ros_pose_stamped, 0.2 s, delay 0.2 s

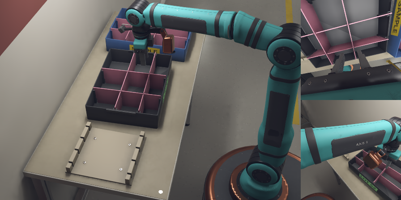R 627 -162 172, -7 -5 -100, 5 -100 5, 39. Camera 315 1070 1155, 16 -70 -69, -97 -23 0
pose: {position: {x: 0.6269, y: -0.1622, z: 0.1716}, orientation: {x: 0.999, y: 0.022, z: -0.036, w: 0.026}}
gripper: {position: 0.0391}

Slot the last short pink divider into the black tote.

pose: {position: {x: 0.6049, y: -0.1555, z: 0.1947}, orientation: {x: 0.997, y: 0.019, z: 0.064, w: 0.036}}
